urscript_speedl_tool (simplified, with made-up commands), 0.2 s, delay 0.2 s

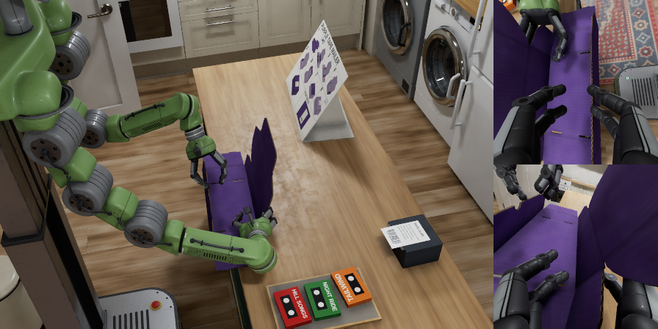R -44 1209 1146, -7 37 92, 95 -26 18, 57, tips 18 -34 146, 18 39 147, -18 37 147, -18 -19 144. L -164 1146 1243, 31 85 -42, -95 28 -13, 31, tips 19 24 146, 18 -23 146, -18 -22 146, -18 32 147. Base. Camera 2112, -4 66 75, 100 5 0

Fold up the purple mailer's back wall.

right: speedl(in_tool([0.002, 0.001, 0.005, 0.03, 0.01, 0.01]), a=5)
right: rq_move(138)
right: set_thumb([0.000, 0.000, 0.000])
right: set_index([0.000, -0.013, -0.005])
right: set_middle([0.000, 0.000, 0.000])
right: set_ring([0.000, -0.033, -0.007])
left: speedl(in_tool([-0.204, -0.030, -0.100, -0.25, 0.50, -0.30]), a=5)
left: rq_move(154)
left: set_thumb([0.000, 0.019, -0.002])
left: set_index([0.000, -0.019, -0.002])
left: set_middle([0.000, -0.017, -0.004])
left: set_ring([0.000, 0.000, 0.000])
set_base([0.000, 0.000, 0.00])
